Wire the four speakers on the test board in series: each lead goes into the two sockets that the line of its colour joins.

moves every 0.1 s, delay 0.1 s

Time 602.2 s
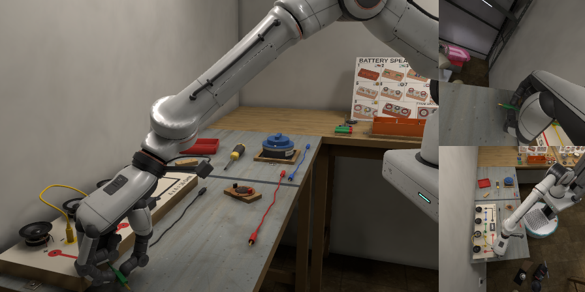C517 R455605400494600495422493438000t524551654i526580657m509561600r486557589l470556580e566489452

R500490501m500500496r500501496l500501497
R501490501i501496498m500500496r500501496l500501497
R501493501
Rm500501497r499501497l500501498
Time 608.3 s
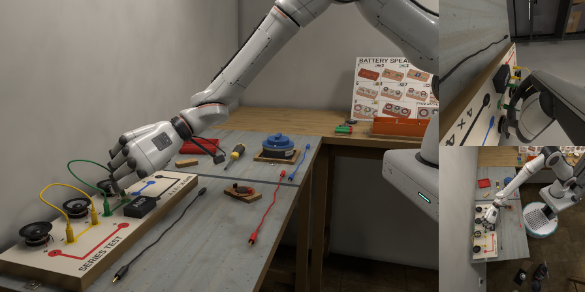C517 R440593472426564521466492406000t524552654i527578657m509564589r485561579l468560572e570480481

R507501498
R508501498
R507500498
R504500499t503509497i501491495
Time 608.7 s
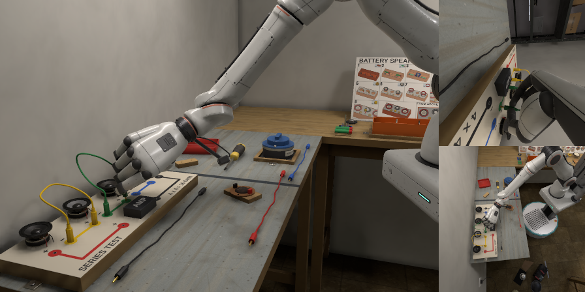C517 R443594471426564521466492406000t524552654i527579657m509564589r485561579l468560572e571479481

R502500500
hold
hold
hold
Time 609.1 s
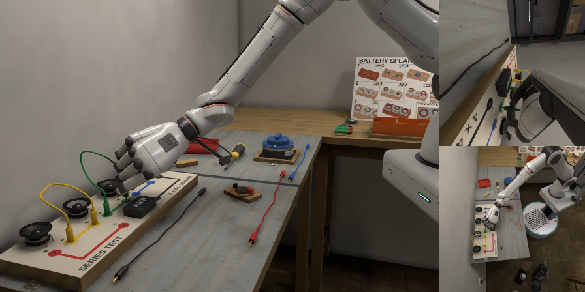C517 R443594471426564521466492406000t525552655i526579657m509564589r485561579l468560572e572479481

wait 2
Rt502512494i502489493m500500501r500500501l501499500
Rt503521489i504480488m500499502r500499502l501499501
Rt504530482i506473480r500500501
Rt505530482m499500500l501500500
R502502500t504531481i506471479m500501499r500501499
R502505500
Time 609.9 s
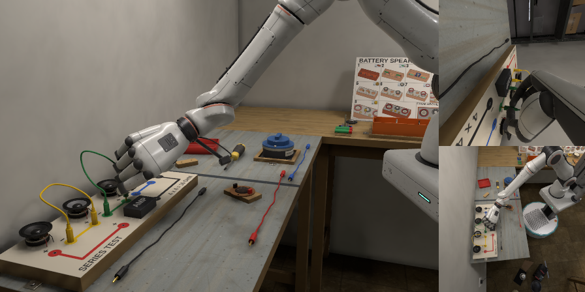C517 R443594471426564521466492406000t526552655i526579657m509563590r485561581l469559573e572479481

R502508500r500500499
R502509500
R503508500
R503509500
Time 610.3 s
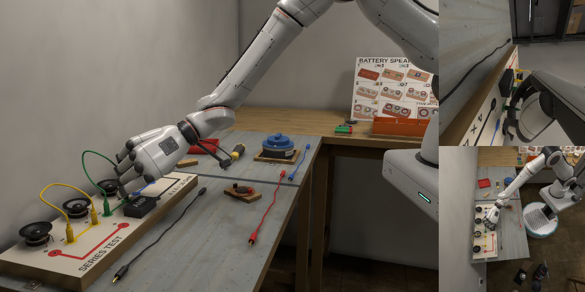C517 R443596471426564521466492406000t524553655i526579658m509564590r486561580l469559573e571480481

hold
hold
hold
hold
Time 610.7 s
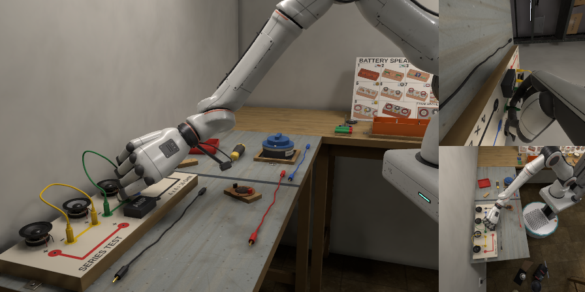C517 R443597471426564521466492406000t522553655i526579658m509564590r486561580l469559573e570480481

hold
hold
R503505500
R503507500
R503507500t509530482i507470478m500500499r500501499
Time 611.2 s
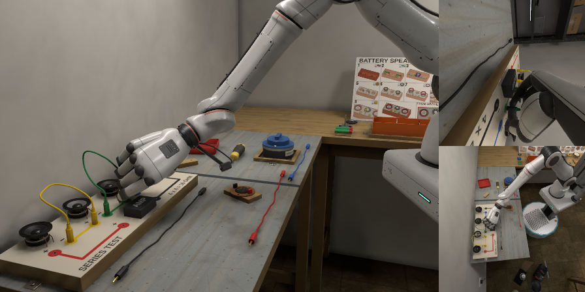C517 R443598471426563521466492406000t522553654i526579658m509564590r486561580l469559573e570481481

hold
hold
hold
hold
hold
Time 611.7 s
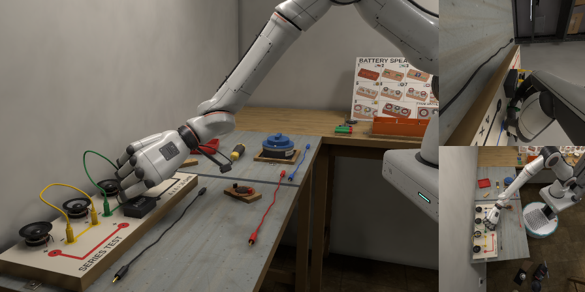C517 R443599471426564521466492406000t524553655i526579658m509564589r486561580l469559573e569481481

R502499500t503516492i503483490
R501497500t500500499i500499500
R500494500t500499500i500501500
R499492501t500498500i500502500
R498492501t500498500i500503500
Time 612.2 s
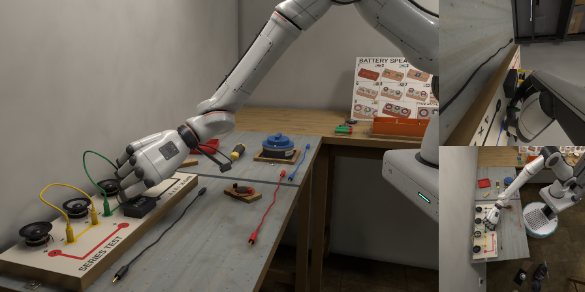C517 R443598471426564521466493406000t524552655i526579658m509564589r486561580l469559573e570481481

R497495501t500497500i500503500
R498497500t500496500i499504500
Rt500496500
hold
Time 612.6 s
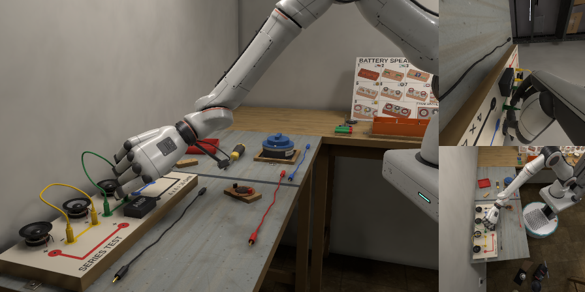C517 R442596471426564521466492406004t524549655i525583658m509564589r486561580l469559573e570480481

Rt500501500i500501499m500498507r500497504l501497504
Rt500505500i501495499m500498517r500496514l501496512
Rt500507500i501493499
Rr500499509
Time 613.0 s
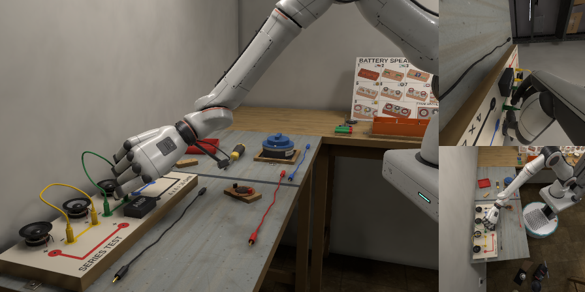C517 R442596471426564521466492406004t524548655i525585657m509562596r486558585l469556577e570480481

Rt500499499i500498499
Rt501511494i502488494m499500498r500500499l501501499
Rt503522487i505478486m500499495r500500496l501501496
R501499501t505531482i507471480
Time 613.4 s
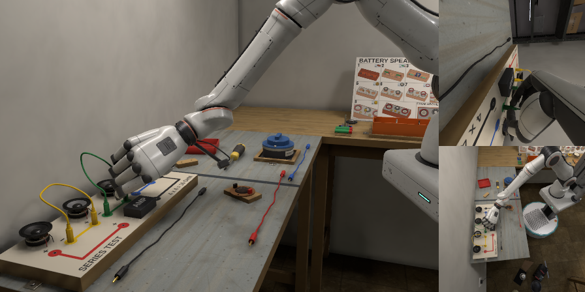C517 R442596471426564521466492406000t524551655i526580657m509562605r486557594l470555584e570480481

Rm500500495r500500496l501501496
Rm500500495r500500496l501501496
R501499500r500500496
R501500500m500500496r500501496l500501497
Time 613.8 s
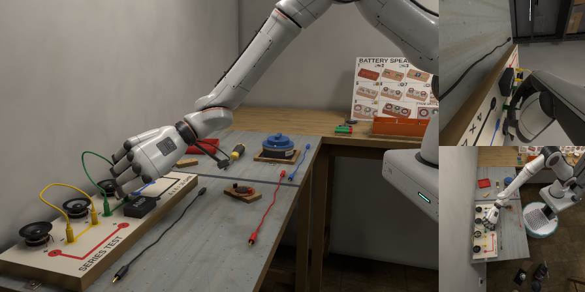C517 R442596471426564521466492406000t524552654i526578656m509561598r486557588l470557579e570480481

R502501500m500500496r500501496l500501497
R502503500
R502505500m500500496r499501496l500501497
R502507500
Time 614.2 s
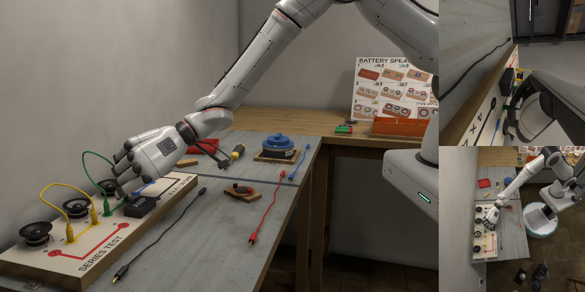C517 R442596471426564521466492406000t524552654i526578656m509561593r486558583l470558575e570480481

R503508500t505530482m500501497r499501497l500501498
R503509501
R503511501m500502499r500502499
R503512500
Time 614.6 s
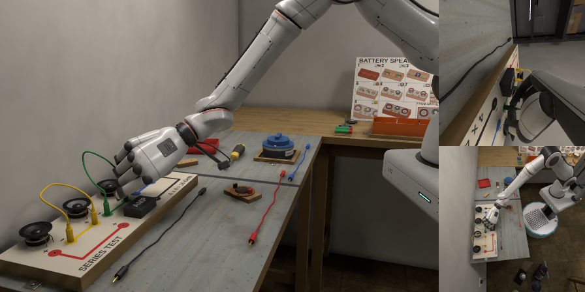C517 R442597471426563521466492406000t523553654i526579656m509562590r486559580l469559573e570481481

R503512500
hold
hold
R502507501
R501503501
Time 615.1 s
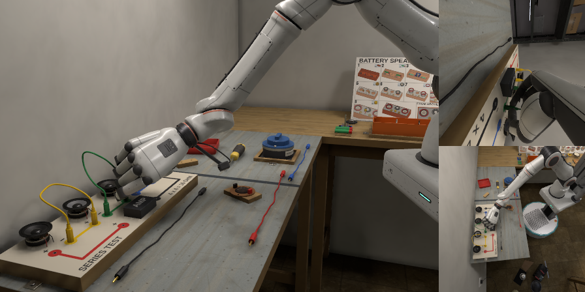C517 R442597471426563521466492406000t522553654i526579656m509564589r486560580l469559573e569481481

R501501501
R501499500
R501498501
R501497501
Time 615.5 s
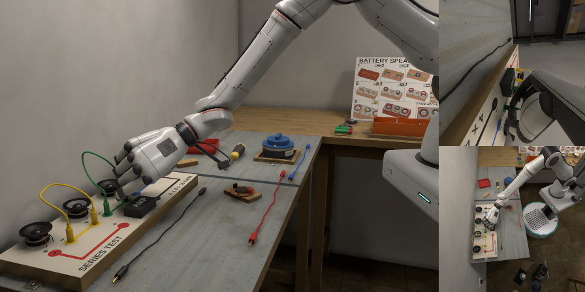C517 R442597471426564521466492406000t522552654i526578656m509564589r486560580l469559573e570481481

hold
hold
R501498501t506527484i506475483m500500501
R501499501t504514492i503488492m500499506r500498505l501498505
Rt502497499i500505498m500497509r500497511l501497510
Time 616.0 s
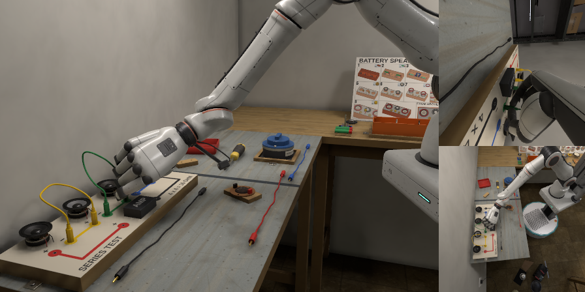C517 R442597471426564521466492406000t523553654i526578656m509564590r486560580l469559573e570481481

R502499500t501491501i498511500m499499513r500499508l500498507
R506494499t501489502i498512501m499500510r500499504l500499503
R510486497t500492501i498509501r500500503l500500502
R513478496498500500500t500498500i499502501
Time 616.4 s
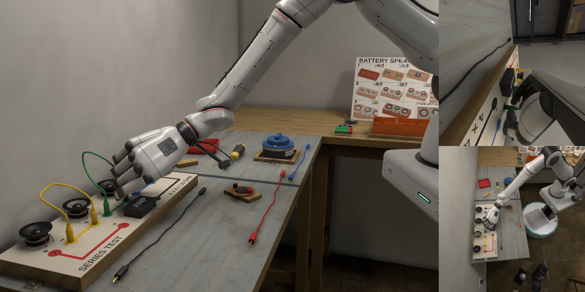C517 R443596471426564521466492406008t524545655i525588656m509562603r486558589l469556581e571480481

R514472497495500499500i500499500m500500501r500500503l501500502
R519464500492500498500r500500503l501500502
R524461504490500497500
R533471512488502494500l500499501
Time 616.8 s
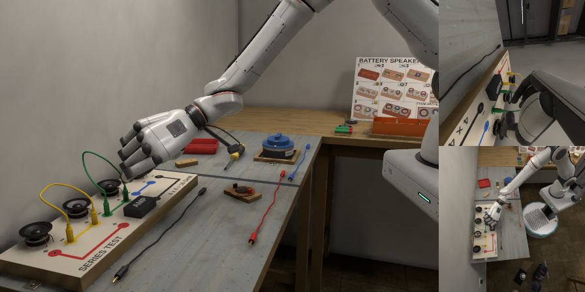C517 R450584470427566517466486407012t524543655i525591657m509562605r486558593l470556583e579471481

R541487521487504491500
R543498526488505490500
R543501528489506489500
R543502528489506488500
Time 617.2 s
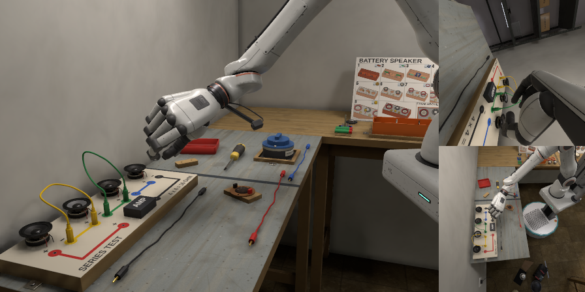C517 R466577477435575508459474412011t524543655i525590657m509562605r486558594l469555584e591463485

R543501528488507488500
R543500528489508488500
R544500528489508488500
R544501528489508488500
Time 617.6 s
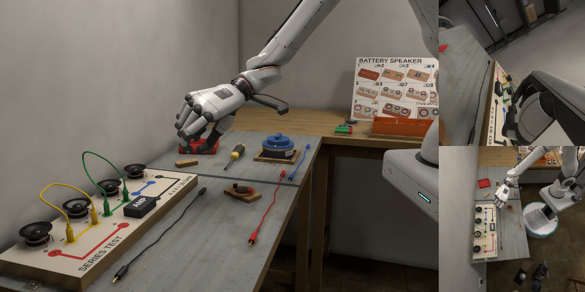C517 R485578490449586500446468422011t524543655i525590657m509562605r486558594l469555584e600458489

R544502528489509487500
R543503528489509487500
R541505527489509487500
R539507526489509487500
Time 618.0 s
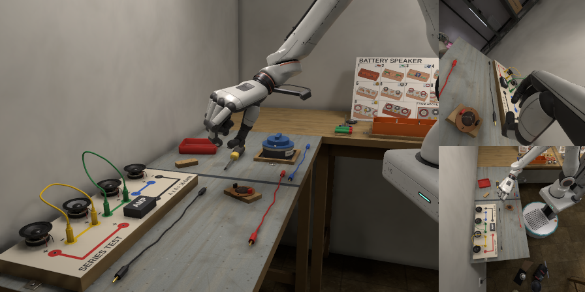C517 R505579502463593491431466436011t524543655i525590657m509562605r486558594l469555584e608456493

R538507526489510487500
R537509525489510487500
R536511524489509487500
R535513523489509487500
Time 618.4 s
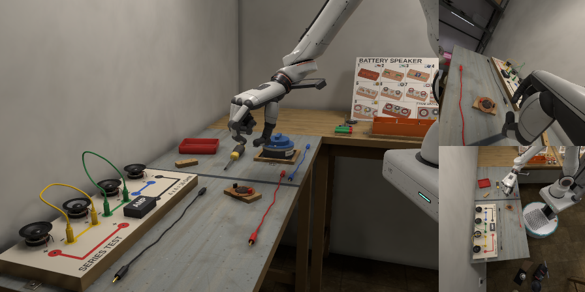C517 R522582513478595479417470453011t524543655i525590657m509562605r486558594l469555584e611456498

R533515522489509487500
R531517521489508487500
R528519521489507487500
R526520519490507488500
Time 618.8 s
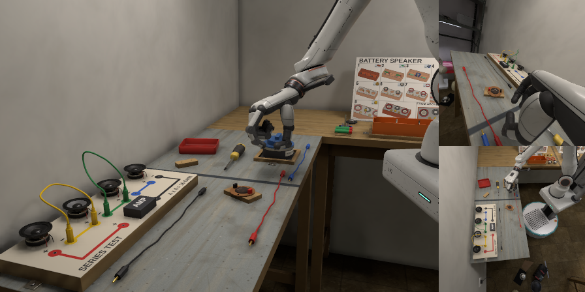C517 R536588522491593464407479469011t524543655i525590657m509562605r486558594l469555584e612459507

R524520517491506489500
R518515512493504491500
R513511508495503494500
R507505504498502497500
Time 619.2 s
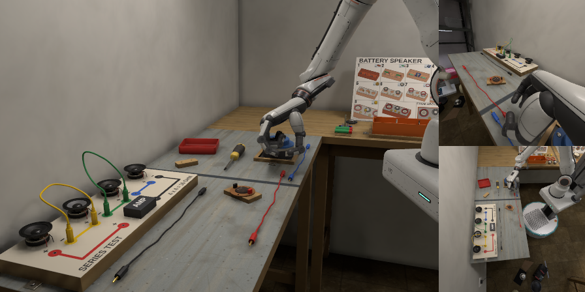C517 R547596529501587451402490480011t524543655i525590657m509562605r486558594l469555584e611465517

hold
hold
hold
hold
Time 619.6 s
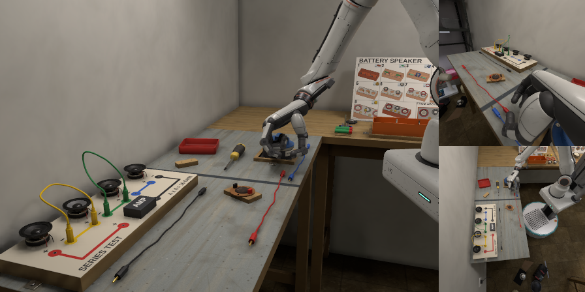C517 R548598530503586450402493482011t524543655i525590657m509562605r486558594l469555584e611466519

hold
R500500499
hold
R500500499
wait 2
R502504492500498500500t500498500i500502500
R503509485500496500500
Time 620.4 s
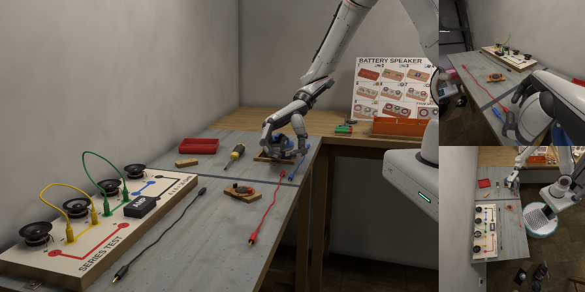C517 R548598530503586450402493482011t524543655i525590657m509562605r486558594l469555584e611466518

R504513480500495500500
R504514480500495500500
R503514484500497500500
R502513490500498500500
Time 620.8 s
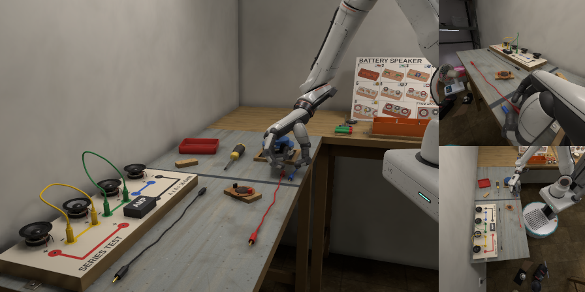C517 R550604522507586450404493475014t524542655i525592657m509562605r486558594l469555584e608467519

R501512495
R500511498
R500506500500500500500
Ri499500500
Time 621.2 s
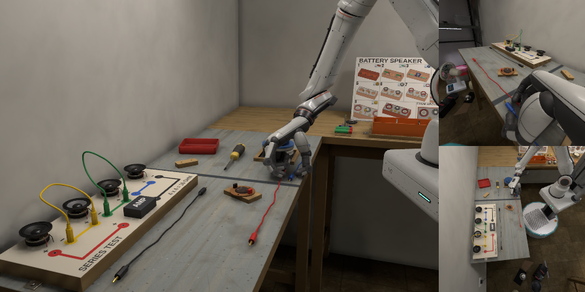C517 R550609520508586450404493473014t525542654i525592657m509562605r486558594l469555584e606470521

hold
Ri499499500r500499500
hold
hold
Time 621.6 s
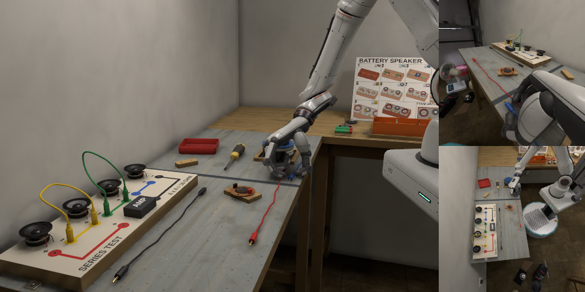C517 R550609520508586450404493473014t525542654i524592657m509562605r486557594l469555584e605470521

Rt499499500
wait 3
Rt499503501i500496500
Rt499505500i500495500
Ri501495500
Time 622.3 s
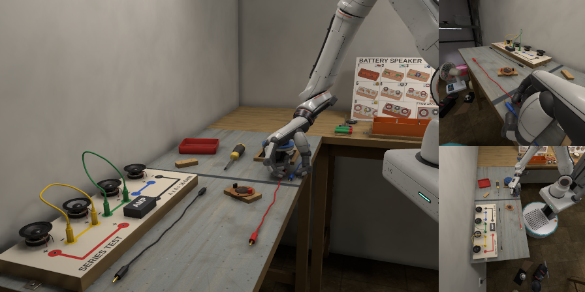C517 R550609520508586450404493473013t525542655i524591657m509562605r486557594l469555584e605470521

Ri501495500
Rt500502500i501495500
R501501499i500495500
Rt500502501i500494500
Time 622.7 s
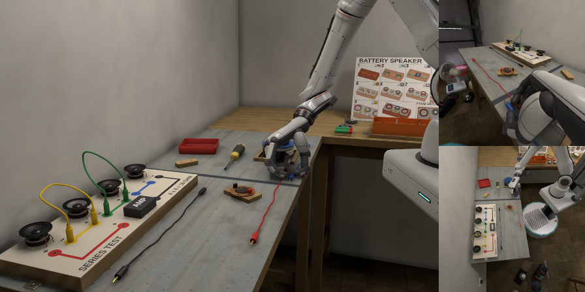C517 R550609520508586450404493473006t524547654i526586657m509562605r486557594l469555584e605470521

Rt500503501i500495500
Rt500504500i501494499
Rt500499500i501494499
Ri500497499
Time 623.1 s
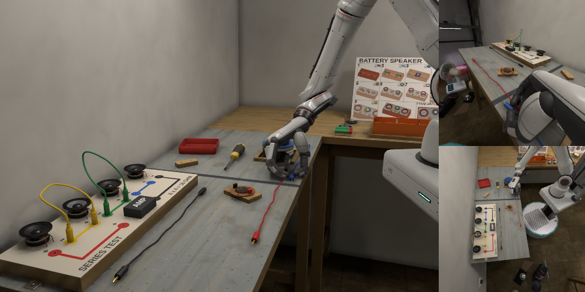C517 R550609520508586450404493473000t525550655i526581657m509562605r486557594l469555584e605470521

Rt500502499i500498499m500500499r500501499
Rt500505499i501497498m500500496r500500496l501501497
Rm500500495l501501496
R501499500m500500495r500500496
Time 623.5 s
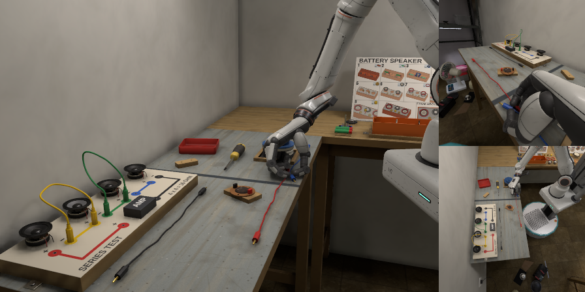C517 R550609520508586450404493473000t525550654i527579656m509562603r486557592l470556583e605470521

R500495500i500496499m500500495r500500496l501501496
R500492499t500502499i500497499m500500496r500500496
R500490499m500500496r500501496l500501497
R500490500t500502499i500498499m500501498
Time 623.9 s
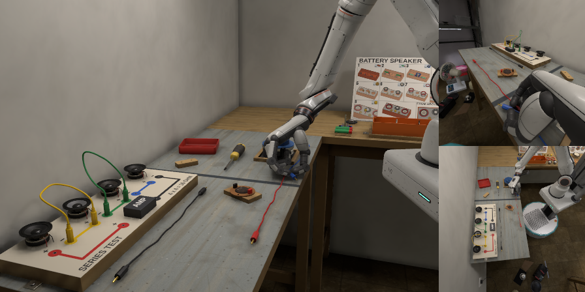C517 R550607520508586450404493473000t525551654i526578657m509562597r486557587l470557578e606469521

R500490500m500501500r499502499
R501492499
hold
hold
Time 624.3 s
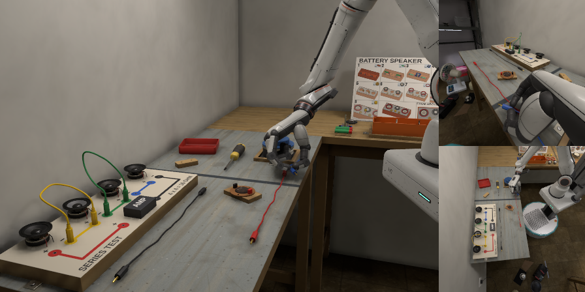C517 R550604520508586450404493473000t525551654i526578657m509563596r486558585l469557577e608467518

hold
R500492499500500503500l501500501
R500483498500499507500t500503499i500497499m500500499r500501499l501500500
R501473497501499511500m500500497r500501497l500501498
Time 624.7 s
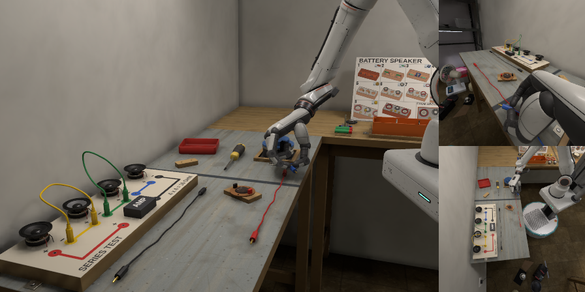C517 R550601520505587450404490473000t525551654i526578657m509563596r486559585l470557577e608467518

R501467497501499514500t500505498i501495498m500501496l500501497
R501463496502499516500t501506498m500501496r500501496l500501497
R501461496503499517500i501494497m500501497l500501498
R501460496504499517500t501507497i501493496r500501497l500501498
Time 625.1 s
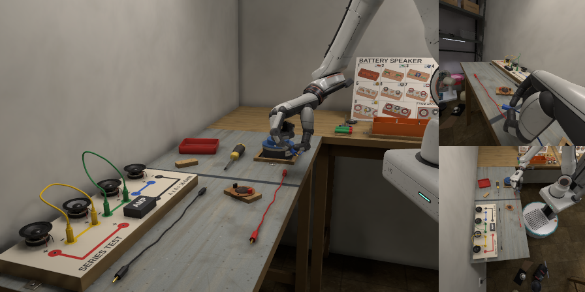C517 R549586519487587453409470471000t524551655i526578657m509564591r486560582l469558574e615460511

R501463496504498515500t501508496i501492495m500500498r499501498
R501467496504497512500t501509496i502491495
R500471497504497510500
R500474497505497509500
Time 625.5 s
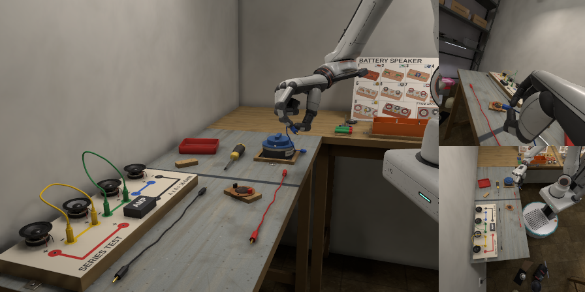C517 R549571518469586459418454465000t524551655i526578657m509564589r485561580l468559572e623454501

R500476498505497508500
R501479498504497507500
R500480498504497507500
R500481498504497507500
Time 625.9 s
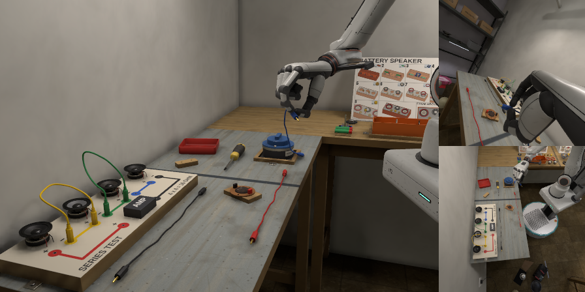C517 R549560517461585465425448458000t524551655i526578657m509564589r485561580l468559572e628451494

R500481497504497506500t501508496i501493496r500501499
R500481498505497506500t501509496i501492496
R501481498505497506500t501506497i501494497
R501481498505497506500t501507497
